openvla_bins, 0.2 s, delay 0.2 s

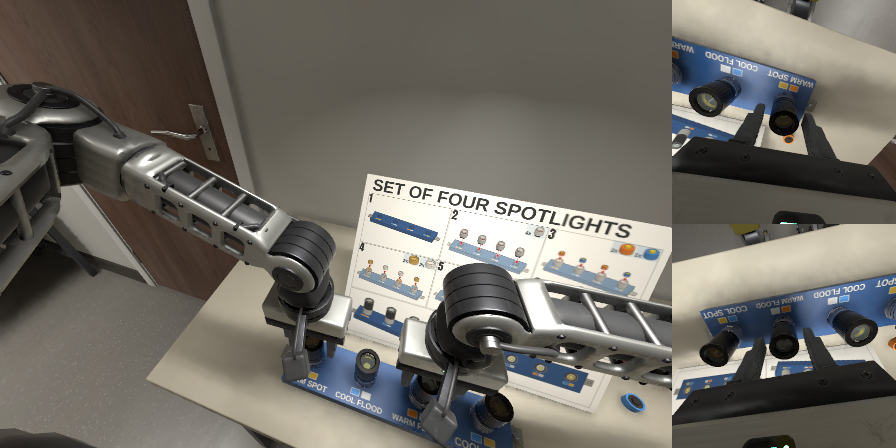R 133 229 389, 0 74 67, -96 -19 20, 52. L -37 190 432, 0 74 67, -96 -19 21, 52. Base. Camera 507, 0 -74 -67

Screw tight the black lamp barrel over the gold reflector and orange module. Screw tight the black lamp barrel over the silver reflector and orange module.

128 128 128 128 128 128 122 128 128 128 128 128 128 121 128 128 128
